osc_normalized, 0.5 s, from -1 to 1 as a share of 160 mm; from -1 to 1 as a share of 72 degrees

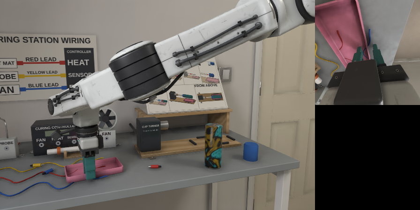R 736 369 24, 0 0 -100, -100 7 0, 32. Base. Camera 9 525 358, 86 -48 -17, -49 -87 -1

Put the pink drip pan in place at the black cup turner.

[0.000, 0.001, -0.006, 0.000, 0.000, 0.000, 1.00, 0.000, 0.000, 0.000]
